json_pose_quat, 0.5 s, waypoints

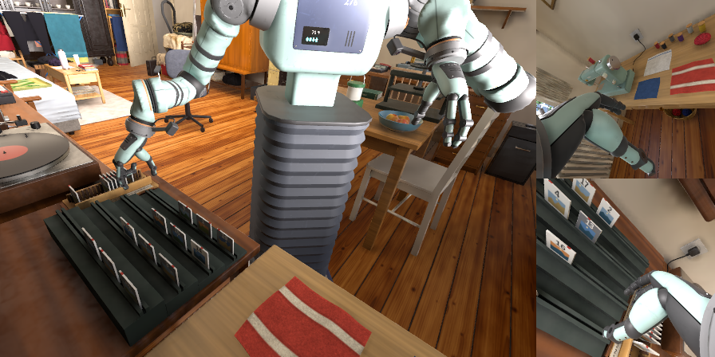R 215 -473 848, -13 15 -98, 56 -81 -20, 39, tips 13 4 104, 13 75 105, 5 37 62. L 389 114 1060, 0 0 -100, -100 0 0, 81, tips 13 10 103, 18 -89 104, 3 -90 105. Base. Camera 807 -256 1217, -84 15 -52, 13 99 7
{"right": {"position": [0.215, -0.473, 0.848], "rotation": [0.093, -0.950, -0.297, 0.041], "gripper": 0.039, "thumb": [0.013, 0.004, 0.104], "index": [0.013, 0.075, 0.105], "middle": [0.005, 0.037, 0.062]}, "left": {"position": [0.389, 0.114, 1.060], "rotation": [0.001, 0.707, -0.707, -0.001], "gripper": 0.081, "thumb": [0.013, 0.010, 0.103], "index": [0.018, -0.089, 0.104], "middle": [0.003, -0.090, 0.105]}, "base": [0.000, 0.000, 0.000]}

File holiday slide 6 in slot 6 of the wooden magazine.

{"right": {"position": [0.252, -0.417, 0.848], "rotation": [0.061, -0.760, -0.645, 0.055], "gripper": 0.040, "thumb": [0.013, 0.003, 0.104]}, "left": {"rotation": [0.002, 0.707, -0.707, 0.000]}, "base": [0.000, 0.000, 0.001]}
